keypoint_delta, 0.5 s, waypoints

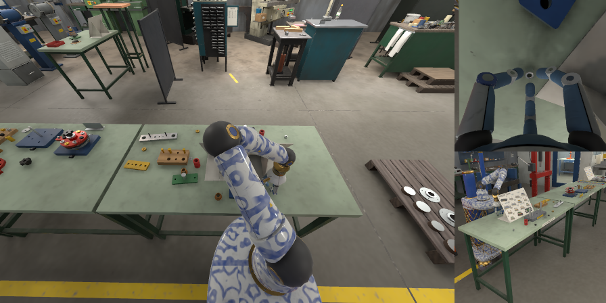R 231 723 372, 0 100 0, 6 0 100, 25, tips 0 -21 145, 18 10 145, -17 10 145. Base. Head 0 50. Camera 1604, 0 76 65, 100 0 0

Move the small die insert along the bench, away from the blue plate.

R500514499499500496500500505t500499502i502500502m497502501 B500500500 E499500
